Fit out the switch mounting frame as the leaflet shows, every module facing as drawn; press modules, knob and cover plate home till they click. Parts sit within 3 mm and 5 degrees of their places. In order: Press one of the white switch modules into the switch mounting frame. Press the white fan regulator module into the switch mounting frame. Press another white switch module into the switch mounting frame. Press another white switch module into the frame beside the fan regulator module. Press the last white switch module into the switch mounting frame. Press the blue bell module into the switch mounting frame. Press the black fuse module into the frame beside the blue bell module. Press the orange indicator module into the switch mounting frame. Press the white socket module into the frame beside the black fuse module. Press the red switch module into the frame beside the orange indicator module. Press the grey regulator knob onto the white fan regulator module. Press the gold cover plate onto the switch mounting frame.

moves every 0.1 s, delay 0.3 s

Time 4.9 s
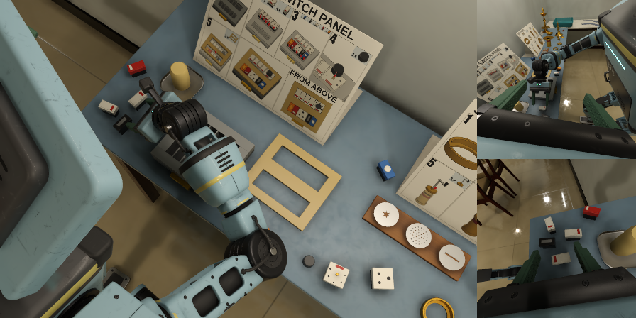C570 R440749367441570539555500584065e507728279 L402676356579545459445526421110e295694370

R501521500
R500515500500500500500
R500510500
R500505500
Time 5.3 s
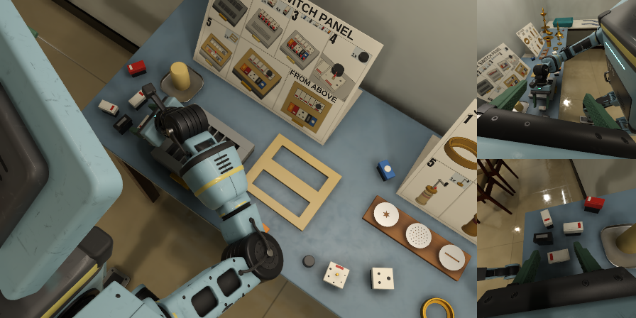C570 R440758368441571538554500584065e506731278 L402676356579545459445526421110e295694370

R500502500
hold
R500500500500500500460
R500500500500500500460
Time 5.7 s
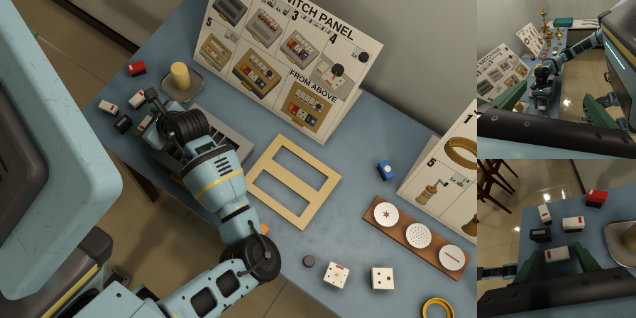C570 R440762368441571538554500584065e505733277 L402676356579545459445526421110e295694370

R500500500500500500460
R500500500500500500460
R500500500500500500490
R500500500500500500490
R500496500500500500490
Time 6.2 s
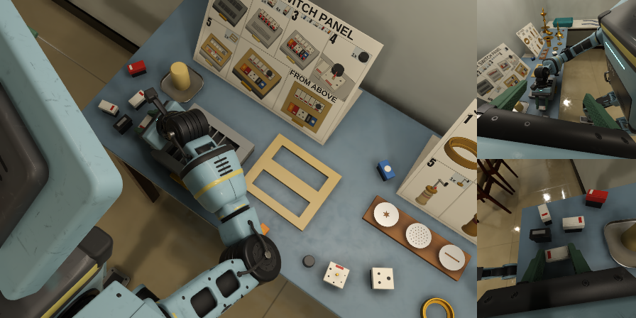C570 R440762368441571538554500584044e505733277 L402676356579545459445526421110e295694370

R500490500
R500481500
R500472500
R500474500
R500487500
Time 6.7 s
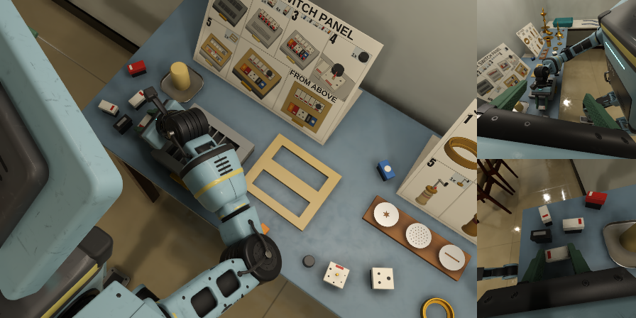C570 R440760368441571538555500584044e505732277 L402676356579545459445526421110e295694370

hold
hold
R500500500
R504494500
